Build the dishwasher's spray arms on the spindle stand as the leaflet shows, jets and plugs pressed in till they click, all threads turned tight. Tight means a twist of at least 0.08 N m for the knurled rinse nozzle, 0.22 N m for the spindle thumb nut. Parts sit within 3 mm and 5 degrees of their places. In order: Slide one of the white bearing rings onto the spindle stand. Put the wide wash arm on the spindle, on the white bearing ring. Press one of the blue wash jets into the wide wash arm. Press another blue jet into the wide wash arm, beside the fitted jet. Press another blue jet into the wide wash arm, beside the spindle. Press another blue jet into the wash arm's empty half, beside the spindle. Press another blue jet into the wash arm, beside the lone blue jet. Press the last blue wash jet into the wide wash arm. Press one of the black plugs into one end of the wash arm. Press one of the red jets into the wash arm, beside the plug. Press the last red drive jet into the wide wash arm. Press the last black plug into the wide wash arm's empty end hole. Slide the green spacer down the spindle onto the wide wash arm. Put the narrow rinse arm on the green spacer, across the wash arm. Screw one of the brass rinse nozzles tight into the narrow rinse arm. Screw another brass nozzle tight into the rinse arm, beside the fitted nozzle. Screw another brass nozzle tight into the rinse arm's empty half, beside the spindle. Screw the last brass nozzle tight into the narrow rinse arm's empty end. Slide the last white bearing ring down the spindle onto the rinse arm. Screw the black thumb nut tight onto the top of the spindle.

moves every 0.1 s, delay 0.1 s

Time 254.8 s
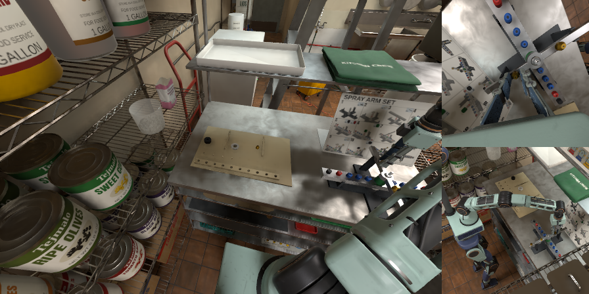C548 R669631353500600500453500412025e608544292

R500500500501447500500
R500500500500448499500e506504492
R500500500500447499500
R500500499500447500500
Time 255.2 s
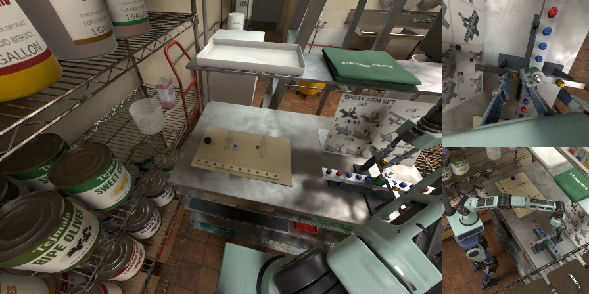C548 R669631353500600500530500405025e611545289

R500500500500447500500
R500500500500447500500
R500500500500447500500
R500500500500447499500e507506494
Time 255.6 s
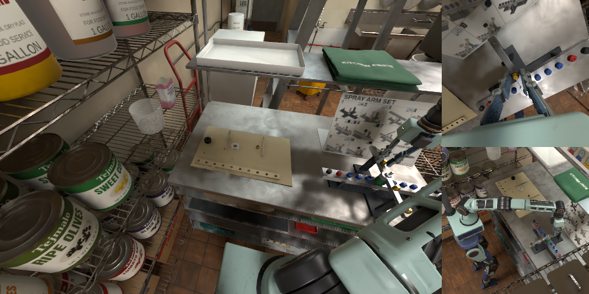C548 R669631353500600500590500456025e613547287

R500500500500447499500
R500500499500448500500
R500500500500448500500
R500500500500447500500
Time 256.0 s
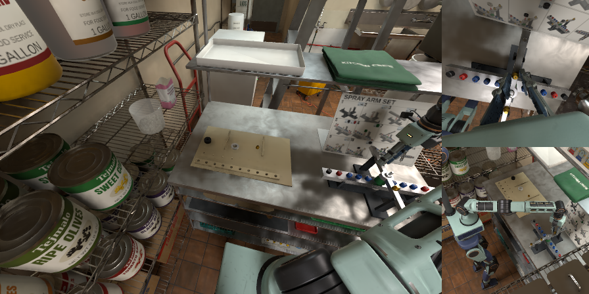C548 R669630353500600500594500535025e615549284

R500500500500447499500
R500500501500446499500e505507495
R500500500500447500500
R501500500500447500500
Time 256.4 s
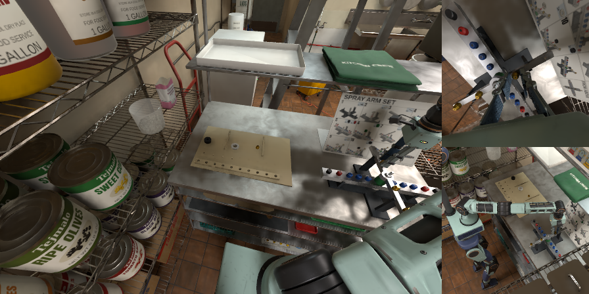C548 R669630353500600500540500592025e617552283

R500500500500447500500
R499500500500447500500
R500500500500451500500
R501500500500469499500
